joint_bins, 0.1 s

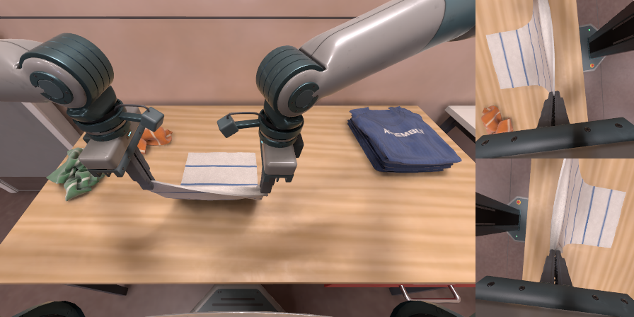R joints 115 24 -102 137 105 -73 19, 370 -65 1051, 0 1 -100, 100 -1 0, 3. L joints 102 50 -84 144 106 -92 5, 372 207 1064, 1 0 -100, -100 1 -1, 3. Torso joints 719. Base. Head 0 50. Camera 132 1 1439, 64 0 -77, 0 -100 0

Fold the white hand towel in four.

128 127 128 127 131 127 128 11 128 127 128 128 129 127 128 4 128 128 128 128 128 128
